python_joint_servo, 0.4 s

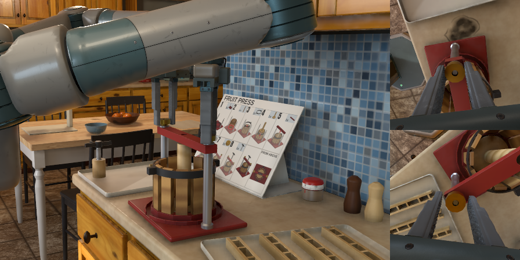R joints 108 28 -95 108 -74 88 -56, 544 -83 238, 0 0 -100, 70 72 0, 44. L joints 111 37 -100 109 106 -87 -26, 561 167 238, 0 0 -100, 100 -10 0, 33. Torso joints 778. Base. Camera -26 -955 443, 51 84 -18, 85 -52 1
right.servo_j([1.879, 0.483, -1.658, 1.890, -1.298, 1.537, -0.977])
right.gripper.move(0.044)
left.servo_j([1.930, 0.648, -1.744, 1.900, 1.853, -1.524, -0.445])
left.gripper.move(0.033)
torso.move(0.778)
base.move(0.000, 0.000, 0.000)

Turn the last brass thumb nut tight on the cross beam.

right.servo_j([1.876, 0.486, -1.658, 1.895, -1.301, 1.534, -0.960])
right.gripper.move(0.000)
left.servo_j([1.860, 0.655, -1.650, 1.902, 1.816, -1.590, -1.544])
left.gripper.move(0.000)
torso.move(0.779)
